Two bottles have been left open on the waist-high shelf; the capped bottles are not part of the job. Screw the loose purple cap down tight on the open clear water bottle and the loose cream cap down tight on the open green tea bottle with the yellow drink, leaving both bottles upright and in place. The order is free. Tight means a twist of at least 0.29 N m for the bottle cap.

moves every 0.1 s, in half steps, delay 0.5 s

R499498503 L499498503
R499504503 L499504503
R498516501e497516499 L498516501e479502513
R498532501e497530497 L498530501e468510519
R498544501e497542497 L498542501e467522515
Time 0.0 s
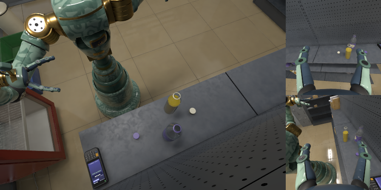C568 R440585299589532533531511406083t500451596i500549597e375625303 L531580375548525416412518455083t500550596i500451597e514615454

R500552500e494548500 L500552500500500500500e466534513
R500548500e495546497 L500548500e475534508
R499542503e499544496 L499542503e484536503
R499538503e499540496 L499540503e486536502
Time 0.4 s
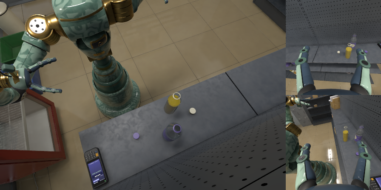C568 R440589298589532533531511406083t500450596i500549597e374629303 L531584375548525416412518455083t500550596i500451597e510617456

R499536503e499538496 L499536503e485532500
R499536503e498538494 L499536503e487532500
R499538503e498540494 L499538503e487536500
R499536503e498538494 L499538504e487536500
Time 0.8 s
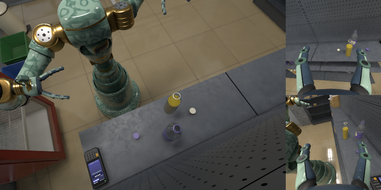C568 R440600298589532533531511406083t500450596i500549597e373639303 L531594375548525416412518455083t500550596i500451597e504624458

R497526503e500532494 L497528505e489530499
R497512505e502518493 L497514505e491516499
Le494502500
L499498503
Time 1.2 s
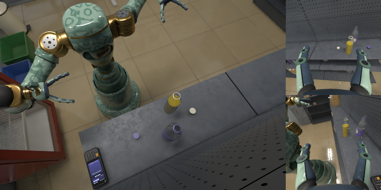C568 R440609298589532533531511406083t500450596i500549597e372647302 L531603375548525416412518455083t500550596i500451597e501632459

hold
hold
R508504504499502498500 L504504494505504496500t500499500i500502500
R521510506499506498500 L510506484513510494500t500489500i500512500e539496485
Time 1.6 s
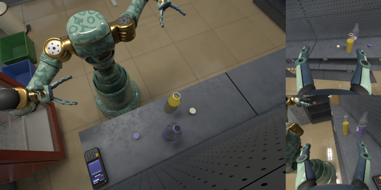C568 R440612299589532533531511406083t500450596i500549597e373652300 L531607375548525416412518455083t500550596i500451597e499636459

R547520510499510496500 L522512465525520488500t500488500i500512500e572488468
R572530515499516492500 L534518449538530479500t500489500i500511500e585474456
R590540517499522492500 L542524434546540474500t500492500i500511500
R597544521499524490500 L546528426552546471500t500494500i500509500
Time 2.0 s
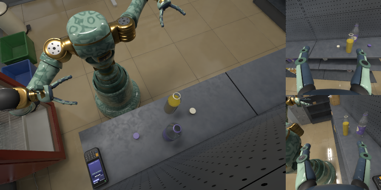C568 R441612299589531532530511405083t500450596i500549597e373652300 L531607375547526416412520457083t500549596i500451597e500636458

R599544521497524490500 L547530424552550471500t500495500i500504500
R601542520497524490500 L544532423549552469500t500495500i500503500
R601542520496524489500 L542536423547552470500t500499500i500509499
R601544520496524489500 L543538425547550470500t500484497i500531490
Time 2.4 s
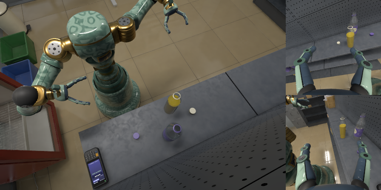C568 R455619301594528521520509402083t500450596i500549597e377656300 L538611364534543416410540484059t500536597i500466597e516631450

R600544518494524489500 L541542426546548473500t500498500i500499500e569554337
R598544517494524489500 L538546423545546477500i500491501e541544346
R592542519492524488500 L534552422546544481500e517524364
R586538519493522490500 L529560421547538483500t500503500e503502386
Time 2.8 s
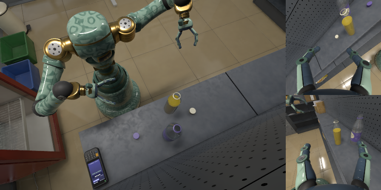C568 R478628305598521504503507400083t500450596i500549597e389662298 L548619347516567428425555535046t500530597i500473597e536628428

R570532515493518492500 L525572422546524487500e495488405
R554524510494514494500 L522578424544512492500e488486409
R532514507 L520580424539506498500e479492404
R516508503497504499500 L519582422534502502500e469494397
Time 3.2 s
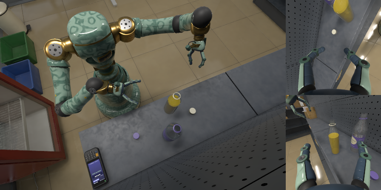C568 R500638308598513487486503401083t500450596i500549597e410672303 L557630331507587451453547575041t500527597i500475597e546637396

R504502501 L516582432527506504500e462502401
L512580446521514508500
L505574469515516508500
L499560490510512505500
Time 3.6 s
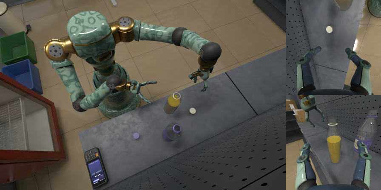C568 R512644310597508477477500403083t500450596i500549597e421678310 L563647314507598481466521592045t500528597i500472597e543635376

L498538501505506503500
L497520503
L497508503
hold
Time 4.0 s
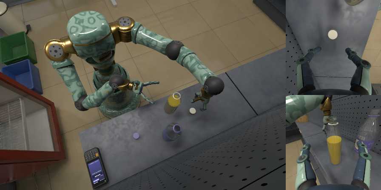C568 R513644310597507475475500403083t500450596i500549597e422678311 L565664302502600498474503596045t500528597i500472597e535636358

hold
hold
hold
hold
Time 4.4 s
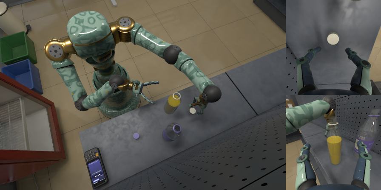C568 R513644310597507476475500403083t500450596i500549597e422678311 L566670302500600500476500597045t500528597i500472597e534638356

R497498503 L493496504
R495496504 L491496505
L493496504
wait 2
R498500501499500498500 L497498503
R502508499 L497506503
R510520499499500498500 L496518501
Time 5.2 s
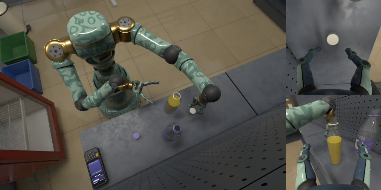C568 R513644311597507476475500403083t500450596i500549597e422678311 L565670302500600500476500597045t500528597i500472597e535638357

R523536495499500496500 L498534501
R535550491498500494500 L498548501
R546554487500500494500 L498548501
R555550487 L496540501
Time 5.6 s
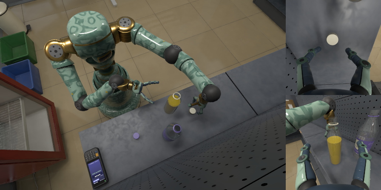C568 R513645310597507476475500403083t500450596i500549597e422679311 L565671302500600500476500597045t500528597i500472597e535639357

R558540485499500496500 L495526504
R560530485 L495512504
R555520487 L497504503
R547512489
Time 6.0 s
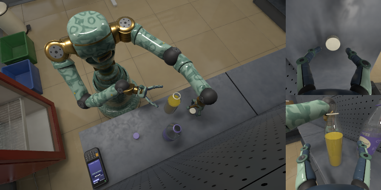C568 R521655308597503476475500403083t500450596i500549597e424683316 L566680302500600500476500597045t500528597i500472597e535643357

R537504490
R527500493
R516498497
R506498500
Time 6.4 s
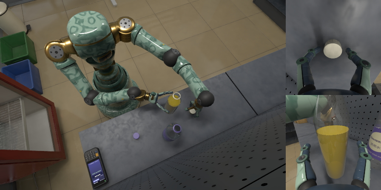C568 R534662305597501476476500403083t500450596i500549597e433682321 L566684302500600500476500597045t500528597i500472597e534645357

R500498500
hold
R498498501
hold
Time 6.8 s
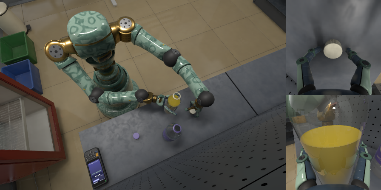C568 R541663303597501476476500403083t500450596i500549597e439678322 L566684302500600500476500597045t500528597i500472597e534645357

Ri500495500 Lt500495500i500505500
L494498502501500502500
Ri500496500 L494498502501498502500t500495500i500505500
Ri500496500 Lt500495500i500505500
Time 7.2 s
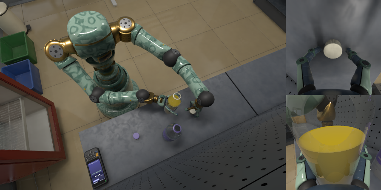C568 R542663303597501476476500403083t500450596i500549597e439678322 L566684302500600500476500597045t500528597i500472597e534645357

Ri500496500 L495496504500502500500t500495500i500505500
Ri500496500 Lt500495500i500505500
Ri500496500 Lt500498500i500501500
Ri500496500 Lt500483493i500524490
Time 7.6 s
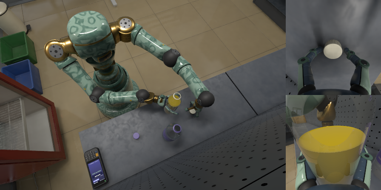C568 R542663303597501476476500403083t500450596i500544597e439678322 L565684301499600500476500597036t500524597i500477597e534645357

Ri500496500 Lt500469482i500541471
Ri500496500 Lt500463470i500544453
Ri500496500 L496496501t500465472
Ri500496500 L496486501t500465472i500544453
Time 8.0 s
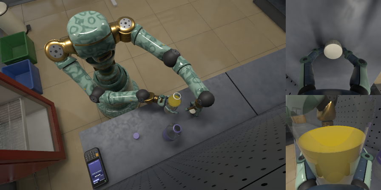C568 R542663303597502476475500403078t500450596i500539597e439678322 L565684302499600500476500597030t500520597i500479597e534645357

Ri500496500 L497472503499498498500t500466473i500544452
Ri500496500 L496442506497488499500t500467475
Ri500496500 L494416506497474499500
Ri500496500 L489404510492452496500
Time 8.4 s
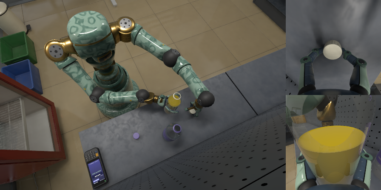C568 R542663303597502475475500403073t500450596i500535597e439678322 L565684301499600500476500597025t500516595i500480596e534645357

Ri500495500 L483402514487430492500t500468476i500546451e518468530
L480406517480418492500
Rt500509503i500489499 L479412513475414493500
Rt500510503 L482414504470412497500
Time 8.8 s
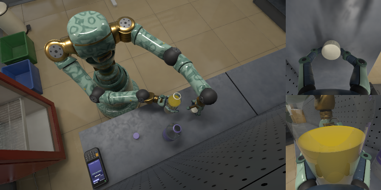C568 R542663303597502475475500403069t500450596i500530597e439678322 L565673302500600499467501595025t500514594i500479596e535640357

Rt500510501i500490498 L482414495470412504500
Rt500507500i500491498 L467412494480420511500e490456489
Rt500508499i500488497e502498499 L448412496493426517500e481434479
Rt500509499i500485497 L433414501505432522500e470422472
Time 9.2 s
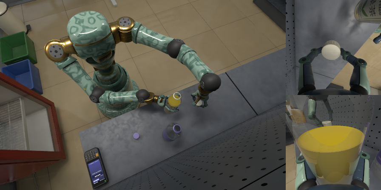C568 R542663303597502476475500403062t500452597i500525597e439678322 L562653304509599487422515561025t500514594i500479596e539635365

Rt500510499i500483496 L424422506512434524500t500468477i500545451e464412478
Rt500508499i500482495 L423436508516434522500e458410488
Rt500508499i500481493 L428452511517434520500e458422493
Rt500508500i500480493 L446486509513444515500e474454498
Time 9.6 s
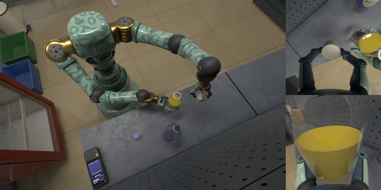C568 R542663303597502475475500403045t500463598i500519595e439678322 L555634303513597481401514503025t500514594i500479596e538626364

Rt500509500i500479492 L466516507509458508500e493484504
Rt500511500i500478491 L485526505506478504500e502498506
Rt500512499i500477490 L492518502e503502501
Rt500513499i500476489 L494508502e500502500
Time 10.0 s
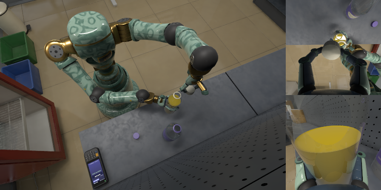C568 R542663303597501476476500403037t500468597i500516596e439678322 L540621304503600495410501456025t500515594i500479595e530607361

Rt500514499i500474488
Rt500514499i500473487
Rt500515498i500472486
Rt500516498i500471485
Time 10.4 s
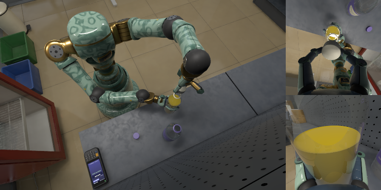C568 R542663303597501476476500403035t500469596i500515595e439678322 L536624305499600500420499440025t500515594i500479595e530605363

Rt500517498i500470484
Rt500518497i500469482 L498500501
hold
Rt500520496i500468480
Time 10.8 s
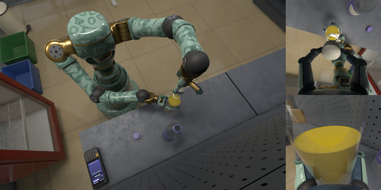C568 R542663303597501476475500403033t500470596i500515595e439678322 L535625305499600500420499440025t500515594i500479595e530605364

Rt500521496i500467479
Rt500521496i500466478
Rt500522495i500465477
Rt500523495i500465476
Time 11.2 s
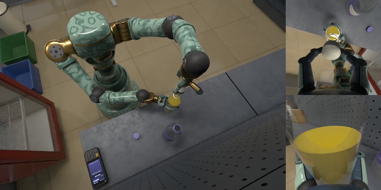C568 R542663303597501475475500403032t500472596i500514595e439678322 L536625305499600500420499440025t500515594i500479595e530605364

Rt500524494i500464475 Lt500469478
hold
Rt500526493
Rt500526492i500463473
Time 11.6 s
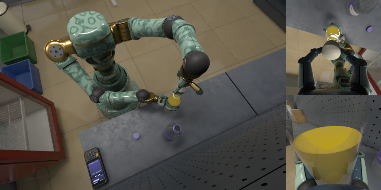C568 R542663303597501475475500403031t500472595i500514595e439678322 L536625305499600500420499440025t500515594i500479595e530605364

Rt500527492i500463472 L496500501
Rt500528491i500462471 L496504501
Ri500462470 L494508502
Rt500529490i500461469 L495508504
Rt500530489i500461467 L495508504
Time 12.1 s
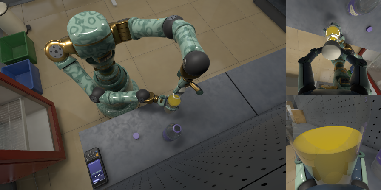C568 R542663303597501475475500403030t500473595i500514594e439678322 L536625305499600500420499440025t500515594i500479595e530605364

Rt500531488i500460466 L496508501
Ri500460464 L496508501
Rt500531487i500460463 L496508501
L496508501
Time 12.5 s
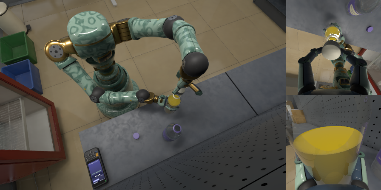C568 R542663303597501475475500403029t500474595i500514594e439678322 L535627305499600500420499440025t500515594i500479595e530606364

L496508501
L497508503
L497508503
L496508501
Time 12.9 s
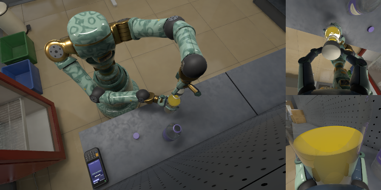C568 R542663303597501475475500403027t500475594i500514594e439678322 L535629305499600500420499440025t500515594i500479595e531607364

L496508501
L496510501
L496510501
L497508503
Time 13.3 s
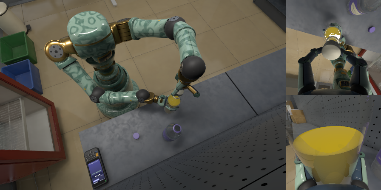C568 R542663303597501475475500403027t500475594i500514594e439678322 L535631305499600500420499440025t500515594i500479595e532608365

L497508503
L496510501
L496510501
L497506503
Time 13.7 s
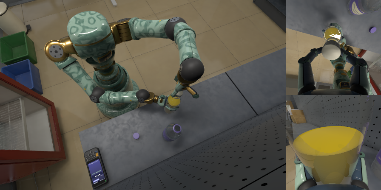C568 R542663303597501475475500403027t500475594i500514594e439678322 L535633305499600500420499440025t500515594i500479595e533609365

hold
L498502501t500467478i500544454
hold
hold
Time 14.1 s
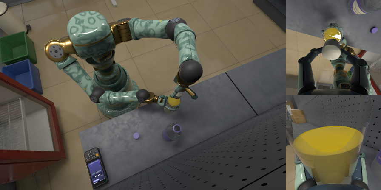C568 R542663303597501475475500403027t500475594i500514594e439678322 L535635305499600500420499440025t500515594i500479594e533610366

Rt500531487i500459465 L496502501499510498500
L496502501499532498500
L498502501500560500500
L498502501500588500500
